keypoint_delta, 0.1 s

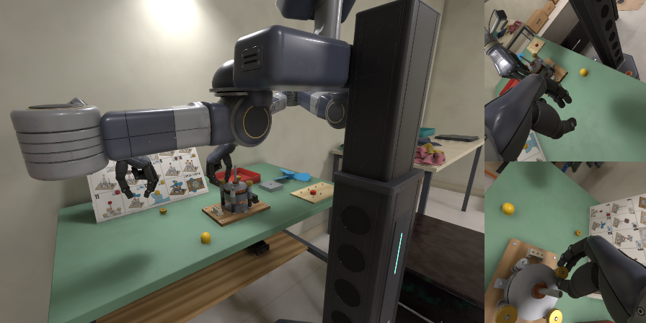R -79 274 774, 8 99 9, -93 11 -35, 16, tips 13 30 125, 25 62 125, 6 60 125, -10 41 57, -21 40 52. L -285 235 576, -1 100 0, -96 0 -28, 26, tips 15 -26 124, 24 -68 125, 6 -68 125, -10 -40 66, -22 -39 59. Base. Camera 388, 0 26 97, 100 2 0

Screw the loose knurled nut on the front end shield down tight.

R495499503494502480518499505t505522493i498492497m500492497r500501499l500501499 L500500499495500500504500502t500500500i500500500m500500500r500500500l500500500 B500500500
